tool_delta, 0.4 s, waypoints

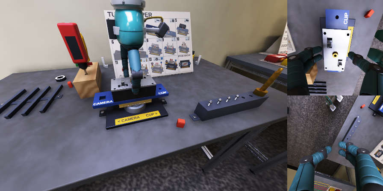R 330 -43 138, 1 100 0, -70 1 72, 16, tips 0 -17 145, 12 16 147, -12 16 146. L -30 132 235, -2 100 0, 26 1 -97, 65, tips 0 41 142, 12 -41 143, -12 -41 142. Base. Head 0 38. Camera 232, 0 61 79, 100 0 0

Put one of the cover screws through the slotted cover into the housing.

R501500500500500500501t500500500i500500500m500500500 L500500475500500499500t500500499i500500500m500499501 B500500500
